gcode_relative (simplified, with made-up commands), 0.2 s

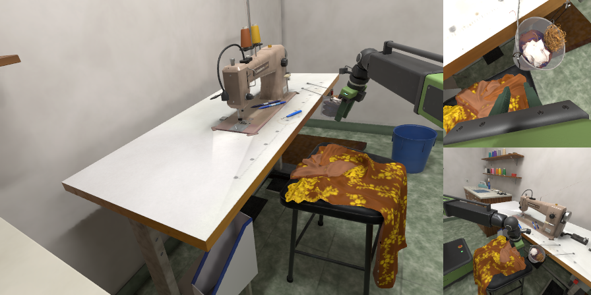R 501 -731 696, 31 -11 -95, -34 -94 0, 35. Camera 318 400 1175, 52 -71 -47, -84 -53 -14

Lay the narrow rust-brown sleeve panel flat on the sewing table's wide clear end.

G91 G1 X0.1 Y0.0 Z-20.1
